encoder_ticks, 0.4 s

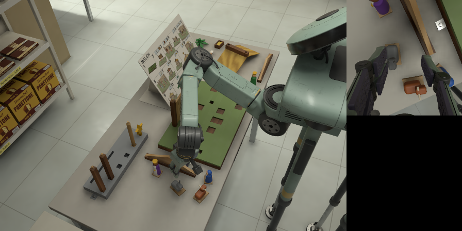R joints 9 112 -78 122 -74 99 -39, 491 296 127, 22 -11 -97, -45 -89 0, 50. Torso joints 603. Base. Camera 164 861 1142, 34 -57 -74, -89 -45 -7
2151,3323,1159,3433,1205,3173,1605,50,603,0,0,2048

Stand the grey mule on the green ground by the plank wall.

2078,3322,1129,3406,1178,3163,1574,50,603,0,0,2048
